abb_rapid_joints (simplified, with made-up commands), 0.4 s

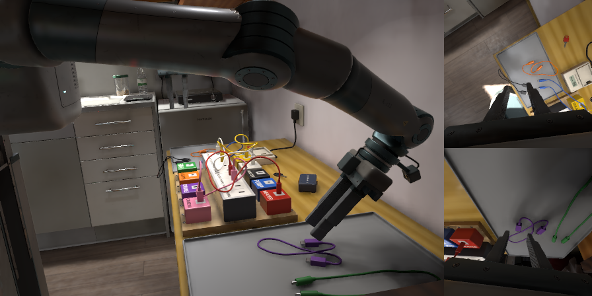R joints 84 22 -123 46 132 -95 29, 614 -267 50, -61 15 -78, -24 -97 0, 46. L joints 97 89 -96 127 -89 91 -73, 397 491 213, 0 0 -100, 94 -35 -1, 46. Torso joints 710. Base. Camera 334 -862 400, 16 95 -26, 98 -18 -6
T_ROB_R: MoveAbsJ [84.0,22.3,-123.0,45.8,132.1,-94.7,28.8], v10, fine, tool0;
T_ROB_R: g_MoveTo 45.8;
T_ROB_L: MoveAbsJ [96.9,89.4,-95.5,126.8,-89.2,91.2,-73.3], v10, fine, tool0;
T_ROB_L: g_MoveTo 45.5;
Set_torso [710.3];
Set_base [0.0,0.0,0.0];

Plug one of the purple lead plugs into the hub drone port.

T_ROB_R: MoveAbsJ [80.9,20.1,-122.8,41.0,130.9,-94.9,27.5], v60, fine, tool0;
T_ROB_R: g_MoveTo 24.8;
Set_base [0.0,-0.1,0.0];
